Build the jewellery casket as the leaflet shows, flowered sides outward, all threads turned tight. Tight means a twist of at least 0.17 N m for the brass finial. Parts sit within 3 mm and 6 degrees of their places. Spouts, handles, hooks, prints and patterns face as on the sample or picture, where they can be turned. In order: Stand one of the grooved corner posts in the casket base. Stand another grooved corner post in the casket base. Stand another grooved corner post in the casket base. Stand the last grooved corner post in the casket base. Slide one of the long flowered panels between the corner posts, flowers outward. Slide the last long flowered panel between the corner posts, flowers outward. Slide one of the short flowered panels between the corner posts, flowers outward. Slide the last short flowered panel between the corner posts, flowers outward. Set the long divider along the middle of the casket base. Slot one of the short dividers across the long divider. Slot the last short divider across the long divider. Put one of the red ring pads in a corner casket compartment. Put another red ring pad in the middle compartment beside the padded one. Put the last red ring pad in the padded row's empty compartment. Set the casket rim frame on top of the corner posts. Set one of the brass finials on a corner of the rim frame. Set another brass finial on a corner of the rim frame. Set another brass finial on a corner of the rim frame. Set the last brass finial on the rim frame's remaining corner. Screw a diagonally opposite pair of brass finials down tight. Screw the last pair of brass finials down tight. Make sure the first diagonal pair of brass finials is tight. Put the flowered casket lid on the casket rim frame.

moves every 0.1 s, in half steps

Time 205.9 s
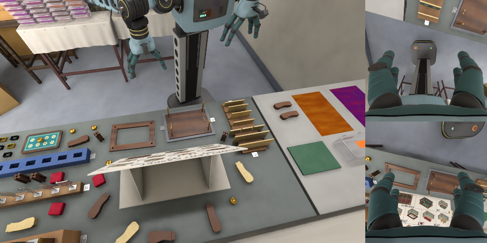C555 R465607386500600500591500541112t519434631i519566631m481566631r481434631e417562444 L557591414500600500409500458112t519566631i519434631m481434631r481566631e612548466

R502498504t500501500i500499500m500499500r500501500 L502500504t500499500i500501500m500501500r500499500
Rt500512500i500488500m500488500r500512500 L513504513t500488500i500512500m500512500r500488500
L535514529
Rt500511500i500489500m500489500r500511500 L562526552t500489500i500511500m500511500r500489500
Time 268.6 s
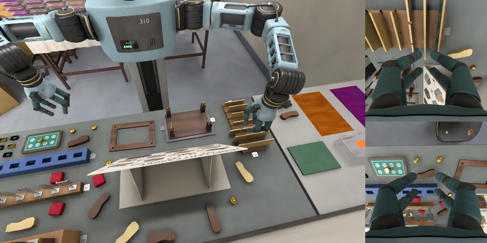C555 R382626350500600500598500519033t519475631i519525631m481525631r481475631e328580404 L570637337491600500519501402015t519516631i519484630m481485631r481515631e576575414

L596562468500500482500e481514454
L560570481500500487500
L531564491
L511542499
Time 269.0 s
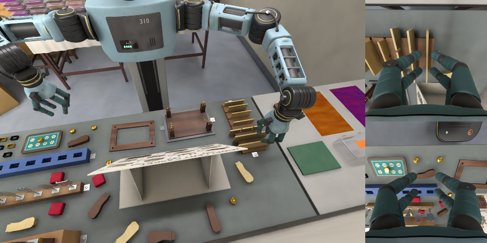C555 R382626350500600500598500519033t519475631i519525631m481525631r481475631e328580404 L583648333499600501519501402016t519516631i519484631m481484631r481516631e573578407

L503522501
hold
hold
L499500503
hold
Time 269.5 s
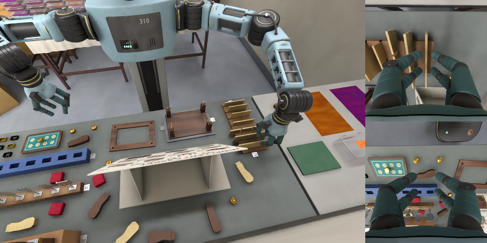C555 R382626350500600500598500519033t519475631i519525631m481525631r481475631e328580404 L583650333500600500519500402016t519516631i519484631m481484631r481516631e573579407

L499506503
L498520501
L498532501
L498538501
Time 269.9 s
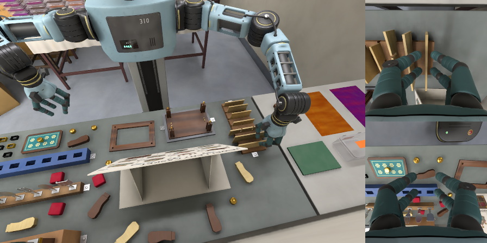C555 R382626350500600500598500519033t519475631i519525631m481525631r481475631e328580404 L583653333500600500520500402016t519516631i519484631m481484631r481516631e573580406

L499532503t500495500i500505500m500504500r500496500
L499520503
L499510503t500495500i500505500m500504500r500496500
Lt500495500i500505500m500504500r500496500
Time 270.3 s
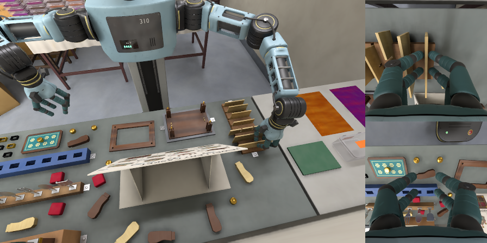C555 R382626350500600500598500519033t519475631i519525631m481525631r481475631e328580404 L583658333500600500519500402007t519511631i519488631m481488631r481512631e572582406

Lt500495500i500505500m500504500r500496500
Lt500495500i500505500m500504500r500496500
L501496502t500500499i500500499m500504501r500496501
L501492502t500498499i500502499m500501500r500499500
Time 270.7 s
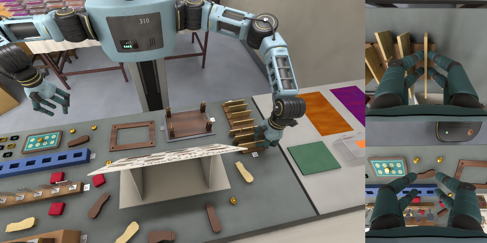C555 R382626350500600500598500519033t519475631i519525631m481525631r481475631e328580404 L583658333500600500519500402002t519509632i519490632m481490632r481509631e572582406

L501478502t500487494i500518491m500516492r500484492
L499458503t500477487i500533479m500531479r500470479
L499454503t500471481i500541467m500539468r500461468
L498466501r500463470
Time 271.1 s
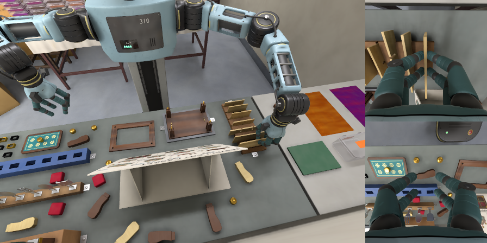C555 R382626350500600500598500519033t519475631i519525631m481525631r481475631e328580404 L583653333500600500520500402000t519506630i519492631m481492631r481507630e573580407

Lt500473482
hold
hold
hold
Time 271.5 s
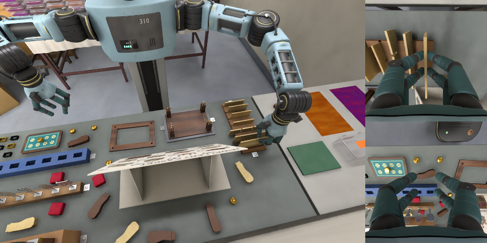C555 R382626350500600500598500519033t519475631i519525631m481525631r481475631e328580404 L583651333500600500520500402000t519506630i519492631m481493630r481507630e573579407

L487476506
L474450511500502500500
L455418518500504500500
L439402522500506500500
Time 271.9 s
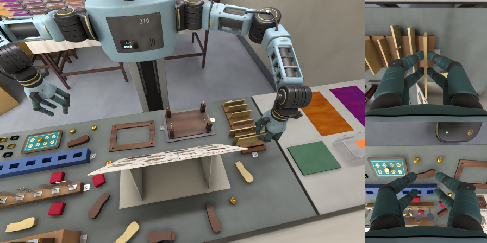C555 R382626350500600500598500519033t519475631i519525631m481525631r481475631e328580404 L580644334500600500519500402000t519506630i519492631m481493630r481507630e574577410

L418402528500508500500
L396416534500510500500
L379444541503512501500
L366468545503514501500e501480511
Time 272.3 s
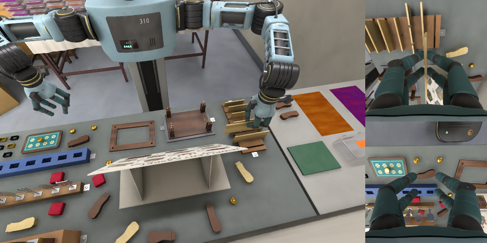C555 R382626350500600500598500519033t519475631i519525631m481525631r481475631e328580404 L564630339501600499513499401000t519506630i519492631m481493630r481507630e576573415

L361482548503514501500e498484501
L359488549503514501500e495488489
L357490550504514503500e488486477
L357492550504514503500
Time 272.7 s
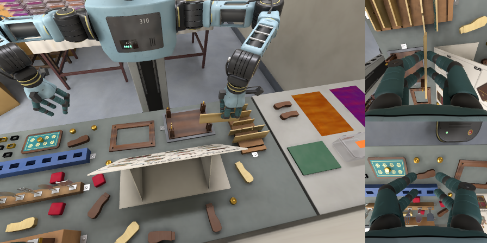C555 R382626350500600500598500519033t519475631i519525631m481525631r481475631e328580404 L540627346501600500505500400000t519506630i519492631m481493630r481507630e575570414

L356492548504514503500
L357492550502514504500
L357494550502516504500
L357498550502516504500
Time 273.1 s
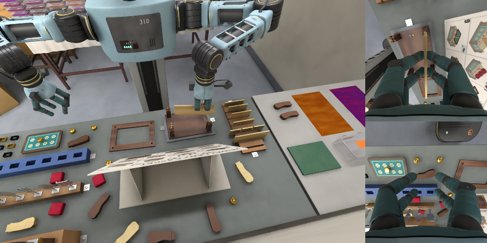C555 R382626350500600500598500519033t519475631i519525631m481525631r481475631e328581404 L516626354501600501497501400000t519506630i519492631m481493630r481507630e571567406

L362502547504514503500
L374504543504512503500t500474483r500463470e442478429
L398504538502510504500
L425502529501508502500
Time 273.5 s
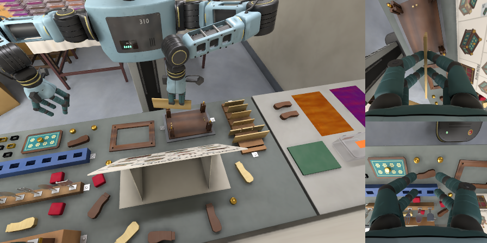C555 R382626350500600500598500519033t519475631i519525631m481525631r481475631e328580404 L494626361501600502489502401000t519506630i519492631m481493630r481507630e562564394

L455502518
L480500510501502502500
L494500505
hold
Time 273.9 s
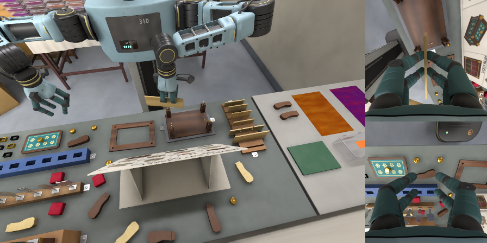C555 R382626350500600500598500519033t519475631i519525631m481525631r481475631e328580404 L488626363501600502487502401000t519506630i519492631m481493630r481507630e558563391

hold
hold
B500500504
B500500517
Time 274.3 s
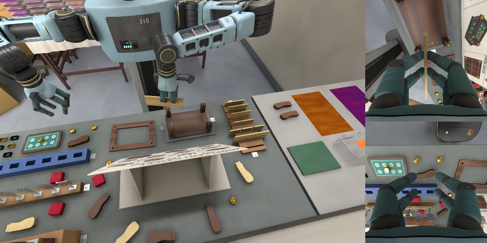C555 R382626350500600500598500520033t519475631i519525631m481525631r481475631e328580404 L489626363500600502488502401000t519506630i519492631m481493630r481507630e558563391

B500500535
B500499551
B501499561
B501499564
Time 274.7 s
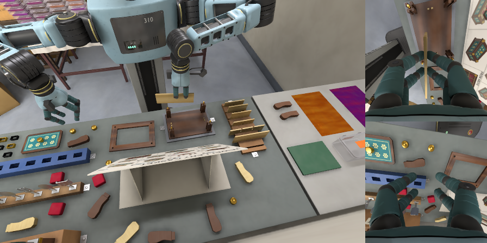C555 R398626340500600500594500535033t519475631i519525631m481525631r481475631e334580387 L501627370500600502504502400000t519506630i519492631m481493630r481507630e564563406

B500500561
B500500552
B500500539
B500500521
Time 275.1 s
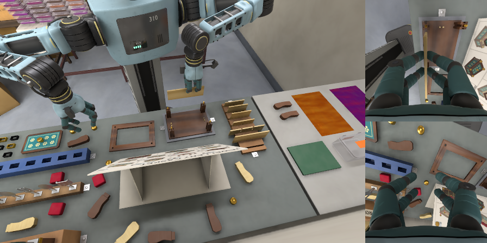C555 R413626334500600500588500548033t519475631i519525631m481525631r481475631e345580369 L511627378499600502518502402000t519506630i519492631m481493630r481507630e569563425

hold
hold
hold
hold
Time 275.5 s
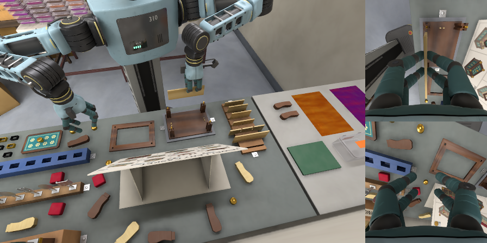C555 R413626334500600500588500548033t519475631i519525631m481525631r481475631e345580368 L511626378500600502518502402000t519506630i519492631m481493630r481507630e569563426

hold
L501520502
L501542502
L499560503t500475484m500538468r500463469
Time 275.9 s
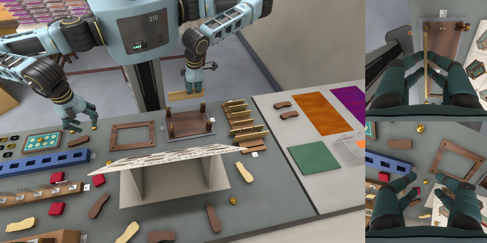C555 R413626334500600500588500548033t519475631i519525631m481525631r481475631e345580368 L511631378500600503518503402000t519506630i519492631m481493630r481507630e569564425

L499564503
L499558503
L501548502
L501530502
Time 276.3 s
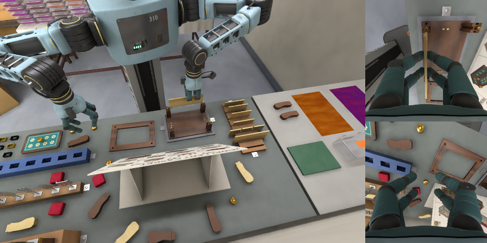C555 R413626334500600500588500548033t519475631i519525631m481525631r481475631e345580368 L511641378500600503518503402000t519506630i519492631m481493630r481507630e569569423

hold
hold
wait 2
L500504504
L500508504
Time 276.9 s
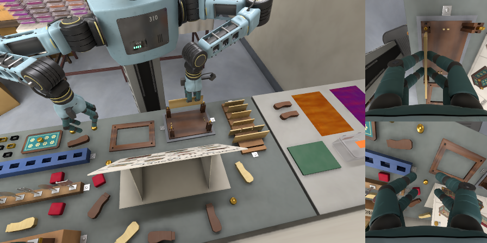C555 R413626334500600500588500548033t519475631i519525631m481525631r481475631e345580368 L511642378500600502518502402000t519506630i519492631m481493630r481507630e569570423

L500510504
L501510502
L501510502
L501508502
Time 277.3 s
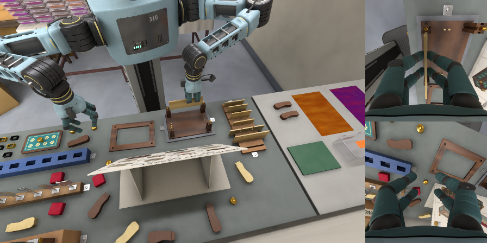C555 R413626334500600500588500548033t519475631i519525631m481525631r481475631e345580368 L511644378500600503518503402000t519506630i519492631m481493630r481507630e569571423

hold
L499502503
hold
hold
hold
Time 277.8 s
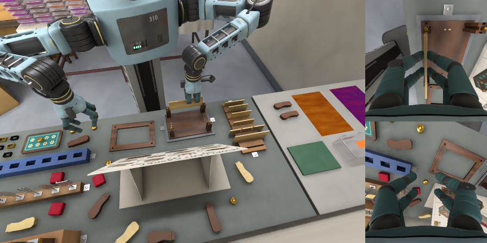C555 R413626334500600500588500548033t519475631i519525631m481525631r481475631e345580368 L510644378500600502518503402000t519506630i519492631m481493630r481507630e569571422

L501514502
L502530504
L502544504
L502546504499500503500
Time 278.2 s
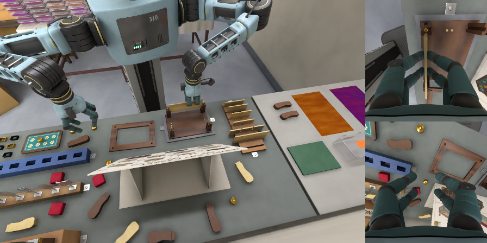C555 R413626334500600500588500548033t519475631i519525631m481525631r481475631e345580368 L511650378500600503518503402000t519506630i519492631m481493630r481507630e569573422

L501542502
L501536502
L501528502
L501520502e494502492
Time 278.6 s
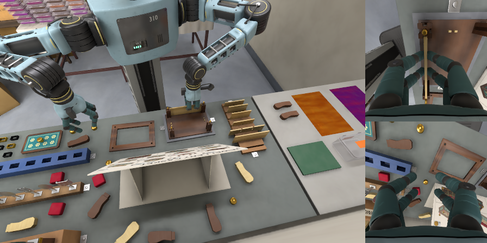C555 R413626334500600500588500548033t519475631i519525631m481525631r481475631e345580368 L511656378498600502518503402000t519506630i519492631m481493630r481507630e569576421

Le498498496
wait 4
Lt499475485m500538467
hold
L502502504
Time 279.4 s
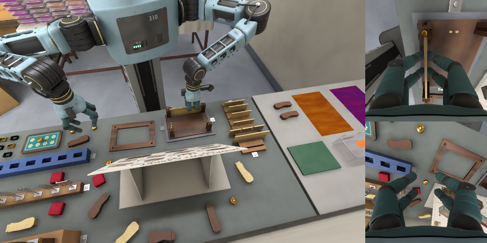C555 R413626334500600500588500548033t519475631i519525631m481525631r481475631e345580368 L511657378499600502518502402000t518506630i519492631m481493630r481507630e569576421

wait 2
L501502502500500500500t500481490i500532478m500531478r500470479
L501504502t500493497i500512494m500512494r500489494
L501502502t500501500i500499500m500499500r500501500
L502498504t500503500i500497500m500497500r500503500
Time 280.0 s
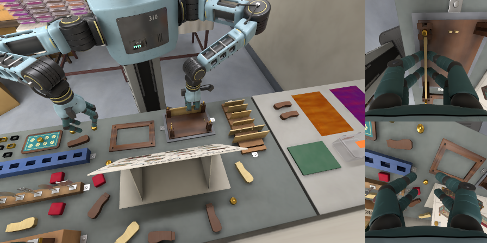C555 R413626334500600500588500548033t519475631i519525631m481525631r481475631e345580368 L511657378499600502518502402000t518507631i519491631m481491631r481508630e569576420

L502478504t500505500i500495500m500495500r500505500
L502456504t500508500i500493500m500493500r500507500
L501440502497500499500i500495500
L500440504495500498500t500504500m500497500
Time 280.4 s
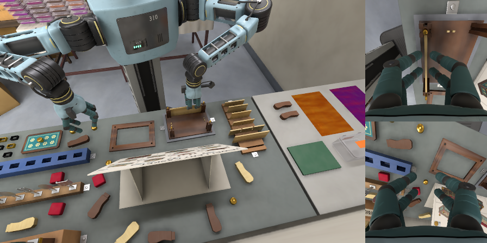C555 R413626334500600500588500548033t519475631i519525631m481525631r481475631e345580368 L511651378499600502518502402014t518515631i519485631m481485631r481514630e569574422

L499458503
hold
hold
L501498502
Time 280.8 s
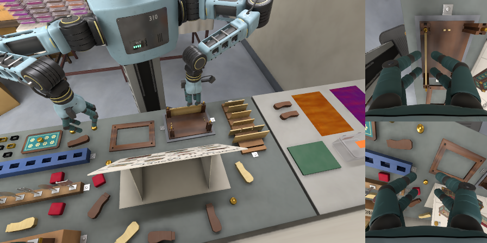C555 R413626334500600500588500548033t519475631i519525631m481525631r481475631e345580368 L511646378500600500518500402016t518516631i519484631m481484631r481516631e570571423

hold
hold
L510474497
L526450489
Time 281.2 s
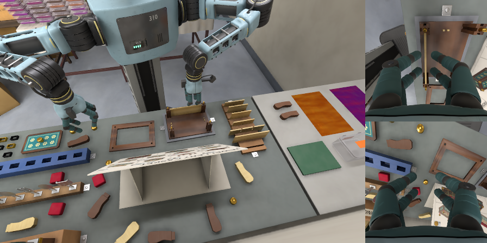C555 R413626334500600500588500548033t519475631i519525631m481525631r481475631e345580368 L512644377499600500518500402016t518516631i519484631m481484631r481516631e570571424

L562438471
L594444455
L621460443
L635476434
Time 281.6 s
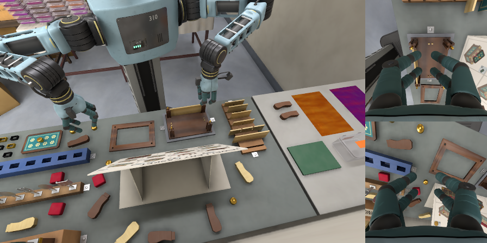C555 R413626334500600500588500548033t519475631i519525631m481525631r481475631e345580368 L527635369499600500518500402016t518516631i519484631m481484631r481516631e573569430

L642492431499498498500e504502512
L644502430
L644508430
L642512431
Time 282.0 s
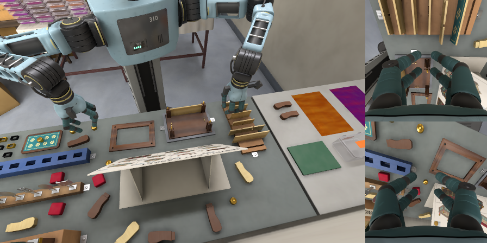C555 R413626334500600500588500548033t519475631i519525631m481525631r481475631e345581368 L552635357499600500519501402016t518516631i519484631m481484631r481516631e573570431

L642518431
L638524433498498496500
L625544441
L604562452
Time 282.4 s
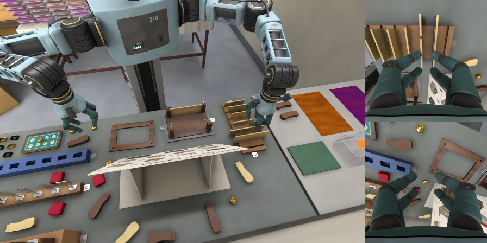C555 R413626334500600500588500548033t519475631i519525631m481525631r481475631e345581368 L574640346499600501520501402016t518516631i519484631m481484631r481516631e570574423

L567570468
L535566485
L513546495
hold
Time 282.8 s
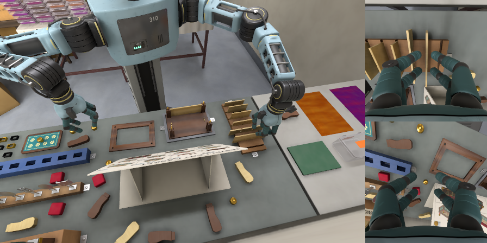C555 R413626334500600500588500548033t519475631i519525631m481525631r481475631e345581369 L581650343499600500520500402016t518516631i519484631m481484631r481516631e566581417

hold
hold
hold
L498514501
L498528501
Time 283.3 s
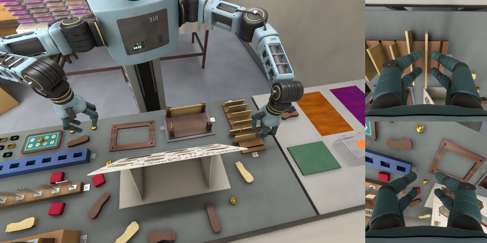C555 R413626334500600500588500548033t519475631i519525631m481525631r481475631e345581368 L581651343500600500520500402016t518516631i519484631m481484631r481516631e566581417

L498536501
L501534502t500496500i500505500m500504500r500496500
L499526503
L499516503t500496500i500505500m500504500
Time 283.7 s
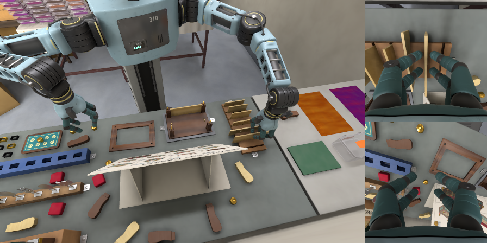C555 R413626334500600500588500548033t519475631i519525631m481525631r481475631e345581368 L581657342500600500520500402011t518514631i519487631m481487631r481514631e566584416

Lt500496500i500505500m500504500r500496500
Lt500496500i500505500m500504500
Lt500496500i500505500m500504500r500496500
Li500501499m500504500r500496500
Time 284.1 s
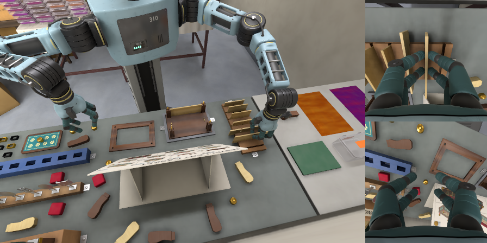C555 R413626334500600500588500548033t519475631i519525631m481525631r481475631e345581368 L581658342500600500520500402002t518510631i519491632m481491631r481510631e565585416

L499494503t500501500i500500499m500499500r500499500
L499486503t500490495i500518491m500515492r500485493
L501468502t500479488i500533479m500530480r500471481
L501454502t500472482i500540468m500539469r500462470
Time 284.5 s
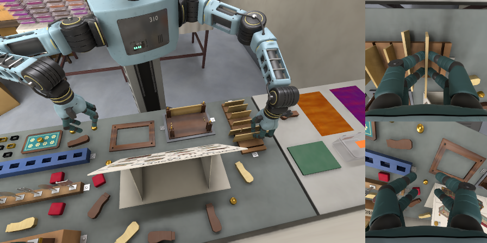C555 R413626334500600500588500548033t519475631i519525631m481525631r481475631e345581368 L581655342500600500520500402000t518508630i519493630m481493630r481508630e566584416

L499458503i500539469m500537470
Lm500537471r500464471
Lt500474483
hold
hold
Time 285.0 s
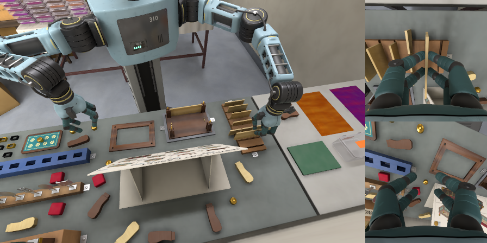C555 R413626334500600500588500548033t519475631i519525631m481525631r481475631e345581368 L581651342500600500520500402000t518508630i519494630m481493630r481507630e566581417

L488480504500514500500
L476460505500528500500
L456442506500550500500
L441436507500568500500e506464513
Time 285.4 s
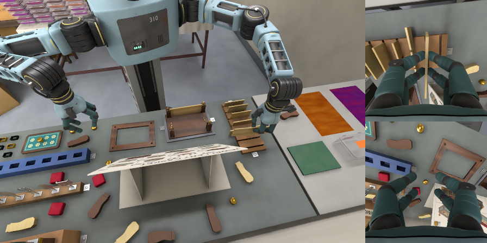C555 R413626334500600500588500548033t519475631i519525631m481525631r481475631e345581368 L578646343500600500506500400000t518508630i519494630m481493630r481507630e567579418

L428442507500582500500e504466507
L421452508501590502500
L420464509501594502500
L420470509501594502500
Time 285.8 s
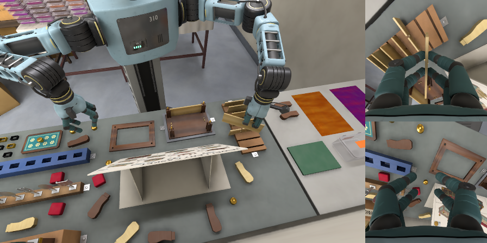C555 R413626334500600500588500548033t519475631i519525631m481525631r481475631e345580368 L565637344500600500456500410000t518508630i519494630m481493630r481507630e568574420

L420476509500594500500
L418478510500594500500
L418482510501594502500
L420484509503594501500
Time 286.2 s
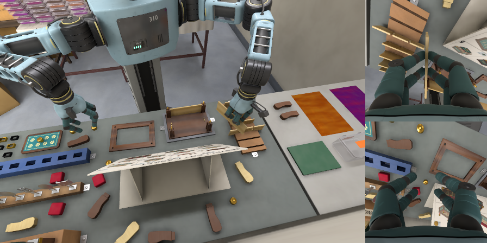C555 R413626334500600500588500548033t519475631i519525631m481525631r481475631e345580368 L551633345501600500415500448000t518508630i519494630m481493630r481507630e568572420

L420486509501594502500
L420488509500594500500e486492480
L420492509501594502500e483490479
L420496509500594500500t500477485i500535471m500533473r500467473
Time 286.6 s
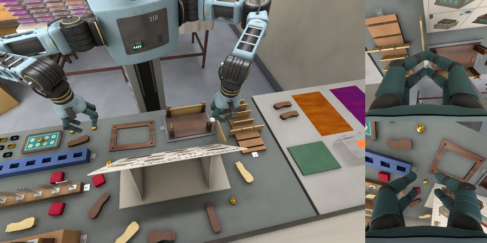C555 R413626334500600500588500548033t519475631i519525631m481525631r481475631e345580368 L537631346501600500400501501000t518505628i519496629m481496629r481505629e565571417

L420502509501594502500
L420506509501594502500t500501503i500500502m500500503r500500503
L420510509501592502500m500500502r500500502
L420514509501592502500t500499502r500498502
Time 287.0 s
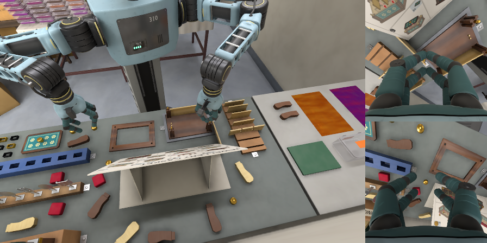C555 R413626334500600500588500548033t519475631i519525631m481525631r481475631e345581368 L523632347501600500416500554000t518507631i519494632m481494631r481507631e562571412

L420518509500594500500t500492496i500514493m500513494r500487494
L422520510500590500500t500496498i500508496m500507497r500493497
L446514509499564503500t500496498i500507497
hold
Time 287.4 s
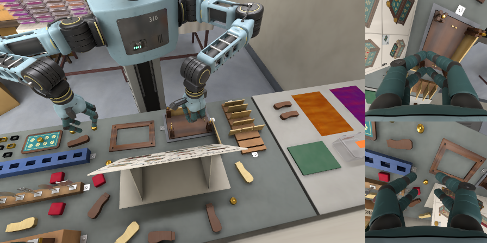C555 R413626334500600500588500548033t519475631i519525631m481525631r481475631e345581368 L510635348501600500453500588000t518506631i519494632m481494631r481506632e557573407

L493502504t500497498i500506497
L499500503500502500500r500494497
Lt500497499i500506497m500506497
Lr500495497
